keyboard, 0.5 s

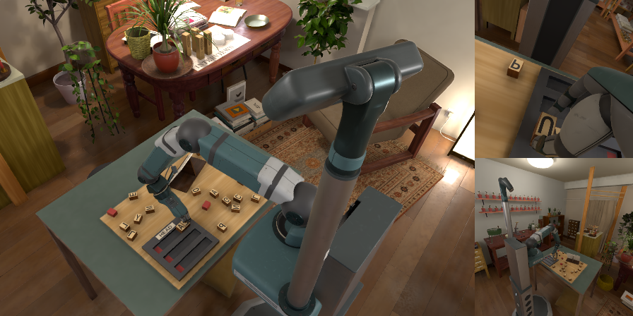R -171 1169 819, 16 96 24, 61 10 -79, 18, tips 15 23 125, 15 69 126, 7 43 68. Base. Camera 1247, 2 72 70, 100 -3 0

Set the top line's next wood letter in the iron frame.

> a31 f11 s41 i1 q6 j1 x15
